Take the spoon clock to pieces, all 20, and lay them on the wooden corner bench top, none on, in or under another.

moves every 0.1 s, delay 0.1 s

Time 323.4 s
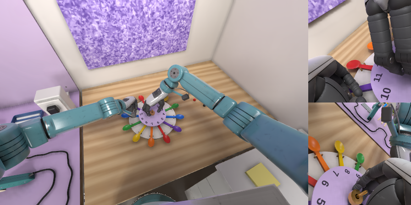C551 R498634343499600501405500470032t516525624i524573626m506572626e564585299 L474644351524597505486508401000t518462605i519444608m507456574e407578279 E491551

R505503489i500494499
R485504492i499500500m500491497
R472503498i500502500m500492497
R480502505m500497499
R495502512t499500500m500501500
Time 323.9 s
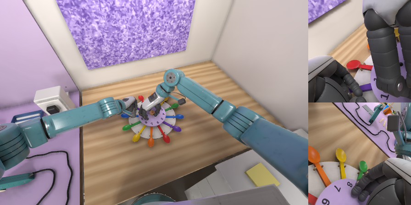C551 R493635338500600500405500469029t517524624i524568625m506567624e564587297 L474644351524597505486508401000t518462605i519443608m507456574e407578279 E491551

R499502515m500502501
R495502515t494502500
R491502515t490501500
R496502517
R513502523t486503500 Lt499505502
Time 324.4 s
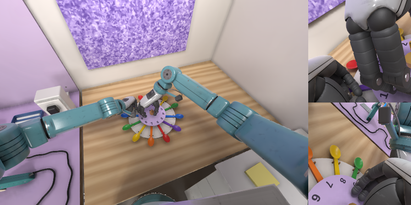C551 R492635342501600499405500470032t527522625i524568625m506568625e558585300 L473644351524597505487508401000t518462605i518441608m507456574e406578279 E491551

R523502521t484504499 Li496483508
R517502507t484503498 Li496485507
R507502492t498500500e515504496 Li496485507
R506503487t503499500 Li496486507
R508504484t505499501i499495500 Li496487507
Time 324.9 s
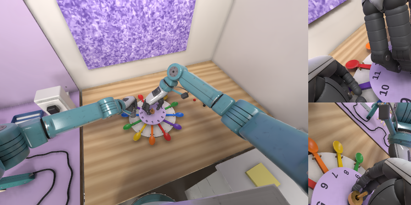C551 R498634344500600500405500470030t511526624i524570625m506571626e562583300 L474644351524597505487508401000t518463605i518440609m507456574e407578279 E491551

R510503486i500499500 Li497488507
R504503490m500495499
R483502493t501500500m500495499 Lt498504502i497489507
R470502496m500499500 Li497490507
R480502505
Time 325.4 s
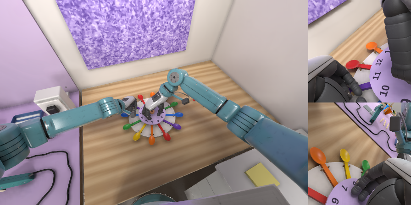C551 R496635338500600500405500469029t515524625i524568625m506568625e567587297 L473644352524597505487509401000t518464605i518441609m507456574e406578279 E491551

R495502512 Lt498503501i497490506
R500502514m500501500 Li497491506
R496502513 Lt498502501
R492502513t496499500 Lt499501501i498492506
R497502516t492500500 Lt499501500
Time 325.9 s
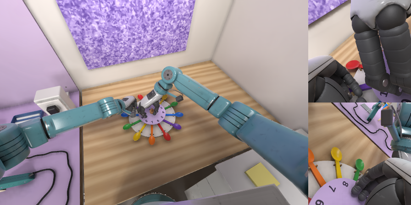C551 R492635342500600499405500470029t523524625i524568625m507569625e560585300 L473644352524597506487509401000t518464605i518441609m507456574e406578279 E491551

R514502521t488501499 Li498493505
R524502520t484501499 Lt498501501
R517502507t486501499 Li498494505
R507502492t499500500 Lt498499501i498494505
R506503486t503500501i499494499
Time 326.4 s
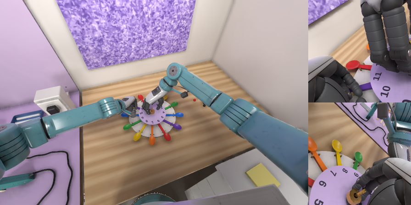C551 R498635346500600500405500470031t511525624i525574626m506569625e561583301 L474644352524597506487509401000t518464605i518442609m507456574e407578279 E491551

R507503484i499494500
R510502486i499498500m500496499 Lt498499500i498495504
R506502492i500501500m500494499 Lt499499500
R492500504i500501500m500495499 Lt499499500
R482499511m500497499 Lt499499501i499495504
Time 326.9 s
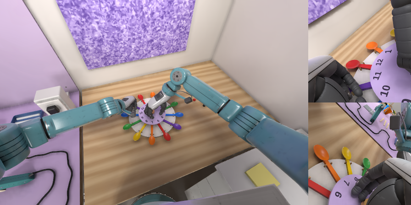C551 R500635339500600500405500469029t515525625i524568625m506569625e568587297 L473644352524597505487509401000t518463604i518442609m507456574e406578279 E491551

R486499510 Li498496504
Rm500499500
R500502502m500501501 Lt498499501
Rm500502501
hold
R500502504500499500500m500501500 Lt498499501i499496503
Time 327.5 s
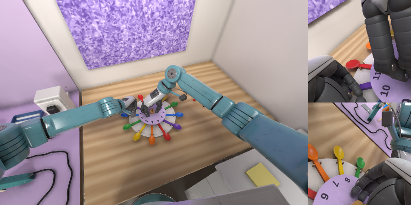C551 R496634342500600500405500469029t515525625i524568625m506568625e562585299 L473644352524597505487508401000t518463605i518443609m507456574e407578279 E491551

R500502506500498500500 Li499497503
R499502507
R499502507499498500500
Lt498499502
hold
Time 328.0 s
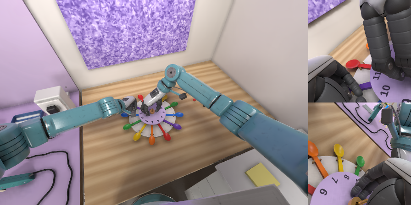C551 R496634344500600500406500467029t515525625i524568625m506569625e560583300 L473644351524597505487508401000t518462605i518443609m507456574e407578279 E491551

Li499498502
R500502503
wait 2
Lt497501502i499498502
hold
R500501502
Li499498501
Lt497502502
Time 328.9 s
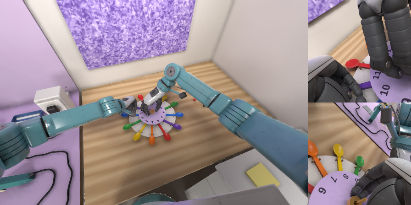C551 R496634344500600500406500466029t515525625i524568625m506569625e560583300 L473644351524597504487507401000t518462605i518443609m507456574e407577279 E491551

hold
Lt497502503i499499502
hold
Rt500505500i500495500m500495500 Lt497502503
Rt500506500
Rt500506500i500495500m500495500
Rt500502500i500495500m500495500 Lt497503503i499499501
Rt501505498i500498499m500498499
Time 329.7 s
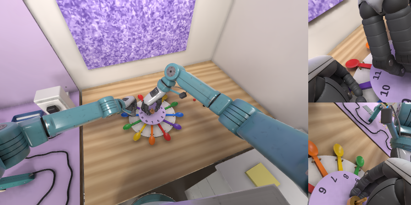C551 R496634344500600500406500466020t515529625i524564626m506564626e560583300 L473644351524597504487507401000t518462605i518443608m507456574e407577279 E491551

Rt501511496i499496498m500496497
Rt502516495i499494498m500494497 Lt497503504
R499501503500500500500t501515496i499494498
Rm499493497
R499501502t500512496
Rt500513496 Lt497504504
R499500502m500494498
R499499502t500510498i499496499m500496499
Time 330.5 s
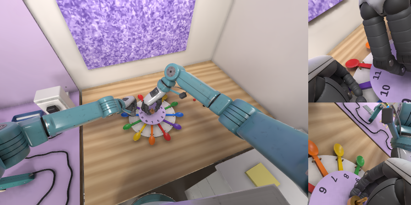C551 R496634344500600500406500466017t516531624i524562625m506563625e560583300 L473644351524597503487507401000t518462605i518443608m507456574e407577279 E491551

Rt500511497m500495498
R499498502t500513496i499495498m500494497
R499496502t500515495i499493498m500493497 Lt496505504
R499493502
R500489502t500512497i500495499m500494498
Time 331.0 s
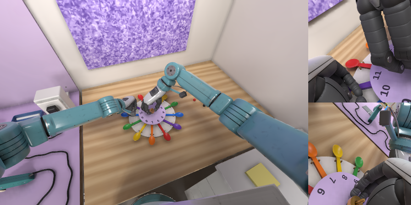C551 R496632344500600500406500466016t515531624i523562625m506563625e560583301 L473644351524597503487507401000t518462605i518443608m507456574e407577279 E491551

R500483502 Lt496505505
R500477502
R506478504
R522485508500501500500 Lt496506505
R539495512
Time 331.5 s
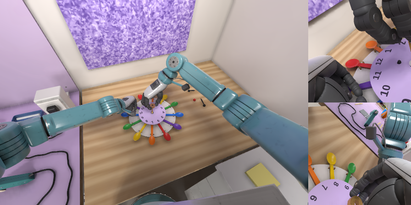C551 R498622345500600500406500467017t514531624i524562625m507564625e563580302 L473644351524597503487506401000t518462606i518443608m507456574e407577279 E491551

R552505515499502500500 Li500499501
R559512516e532496496
R561514517499502500500
R561514518t502512497 Lt496507505
R558517517500502499500
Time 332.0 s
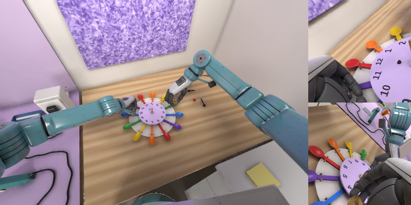C551 R526625351499600500405499470017t514531624i524562625m507564625e578578300 L473644351523597503487506401000t518462606i519443608m507456574e407577279 E491551

R550521514
R535527510
R520530507t502514495i498494498m499492497
R508528505
R502522503 Lt495508505
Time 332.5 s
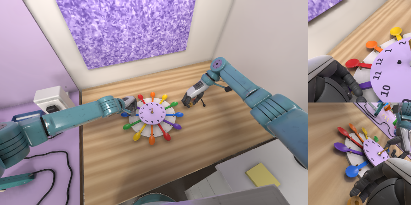C551 R546637356500600500404500471016t515531624i524562625m506563625e581577299 L473644351523597503487506401000t518462606i519443608m507456574e407577279 E491551

R500516502t502514496
R500510502
hold
hold
R499503501t501512497m500494498 Li499499500
Rt500505499i500498499m500497499
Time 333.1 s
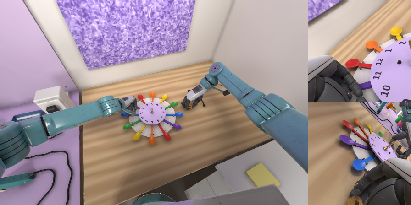C551 R547642356500600500404500471016t516531624i523562625m506563625e578578300 L473644351523597503487506401000t518462606i519443608m507456574e407577279 E491551

R500502501t500499500i500501500m500501500
Ri500501500m500501500 Lt496509505
R500501502t500498500i500501500m500502500
R499500502t500498500i500502500m500502500 Li499499501
R499497502t500496500i500505500m500505500
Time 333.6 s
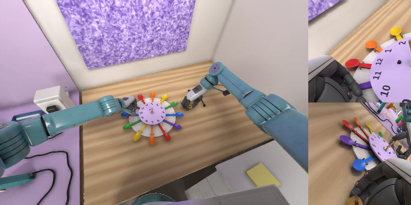C551 R547642356500600500404501471020t515529624i524564625m506565625e578578300 L473644351523597503487506401000t518462605i519443607m507456574e407577279 E491551

R499493501t500494500i500507500m500506500
R500489501
R500485502
R500484502t500498500 Lt496508505
R500485502
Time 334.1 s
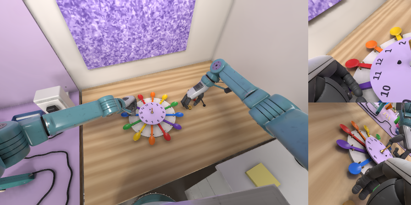C551 R546637356500600500404501471033t515523624i524571625m506572625e581577299 L473644351523597503487506401000t518463605i519444607m507456574e407577279 E491551

R500492502 Li499499502
R499498502 Lt496507505
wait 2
Li499498501
Rt500499501i500502501m500499500
Rt500492501i499511502m499492496
Rt500480502i496522502m499476477 Lt497506504
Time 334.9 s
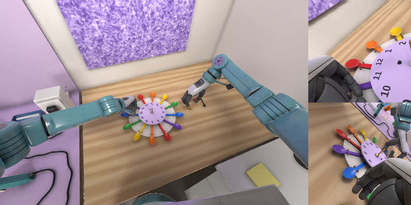C551 R546633356500600500404500471035t515522624i524572625m506572625e582576299 L473644351523597503487506401000t518463605i519444608m507456574e407577279 E491551

Rt500472499i495528498m500475462
Rt500475497i494522496m500485462
Ri495512497m501495477 Li499498502
Rm501498490
Rm501499494
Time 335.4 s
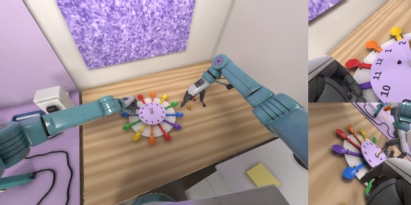C551 R546633356500600500404500471069t515490624i517605624m506544581e582576299 L473644351523597503487506401000t518463605i519444608m507456574e407577279 E491551

Lt497506504i499497502
hold
hold
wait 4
R495500500500502500500t500504501i500498501 Lt497505504
R489499499500503501500t500511501i500492501
